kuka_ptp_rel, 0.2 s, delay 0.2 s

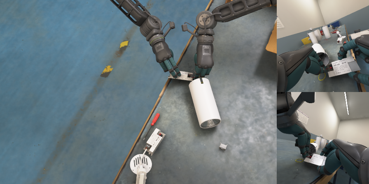R joints 37 8 -94 69 -74 -33 146, 471 197 34, 35 65 -67, 70 29 65, 34, tips 15 22 124, 24 71 125, 7 71 125, -10 43 56. L joints 22 58 -73 112 -21 -68 121, 457 277 31, 36 -5 -93, -81 -51 -29, 0, tips 13 -44 124, 18 -51 126, 6 -45 63, -10 -43 56. Torso joints 409. Base. Camera 1242 498 1352, -42 -27 -87, -42 90 -8

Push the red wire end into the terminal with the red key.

R: GRIP(19.0)
L: SET_thumb({thumb_x 0.3, thumb_y 5.4, thumb_z 2.1})
L: SET_index({index_x -1.0, index_y -5.4, index_z 2.1})
